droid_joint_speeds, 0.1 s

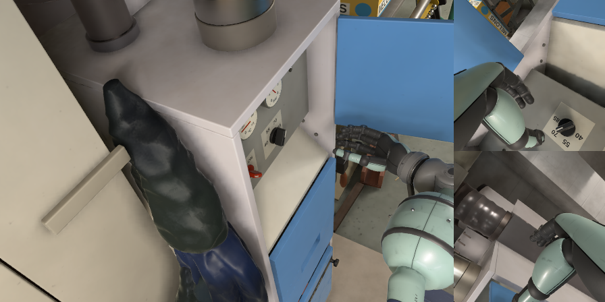R joints 87 51 -17 131 -117 94 -46, 441 -205 1510, 59 80 -7, 80 -60 -7, 96, tips 15 -12 123, 21 106 124, 4 106 125, -13 107 122. L joints 109 49 -95 139 23 -72 -23, 545 125 1281, 95 28 10, -30 86 41, 44, tips 15 -18 124, 21 -76 125, 4 -78 125, -12 -73 122. Torso joints 463. Camera 314 633 1897, 53 -44 -73, -77 -61 -19

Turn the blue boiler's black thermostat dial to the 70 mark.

[0.00, 0.00, 0.01, 0.00, 0.01, 0.00, 0.00, 0.00, 0.000, 0.000, 0.000, 0.000, 0.000, 0.000, 0.000, 0.000, 0.000, 0.000, 0.000, 0.000, 0.01, -0.02, 0.02, 0.03, 0.02, -0.05, 0.01, 0.34, 0.000, 0.034, 0.000, 0.000, -0.036, 0.000, 0.000, -0.032, 0.000, 0.000, -0.031, 0.000, 0.000]
